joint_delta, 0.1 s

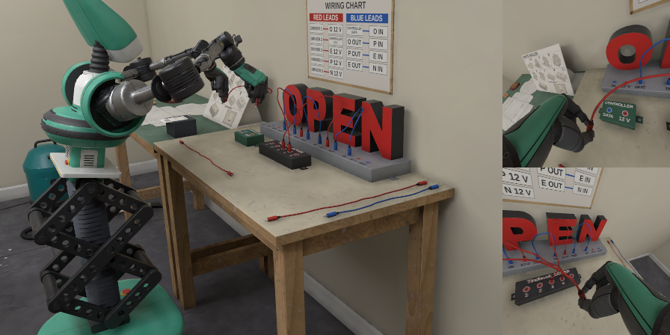R joints 141 64 -108 116 80 -87 101, 529 -243 244, 13 29 -95, 71 -70 -12, 0, tips 14 36 124, 16 58 125, 7 44 64, -10 43 57, -22 41 52. L joints 105 36 -76 102 61 -106 103, 566 116 192, 3 -16 -99, -74 -67 8, 1, tips 15 -36 124, 16 -58 126, 6 -45 63, -11 -43 56, -22 -42 51. Torso joints 177. Base. Camera -259 -1800 578, 41 86 -31, 89 -45 -6

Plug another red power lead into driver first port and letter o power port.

R475485493527458511639499t501506499i501494498m500501500r500500500l500500500 L497499514459482510543499t501487496i502513495r500500500l501500501 B500500500
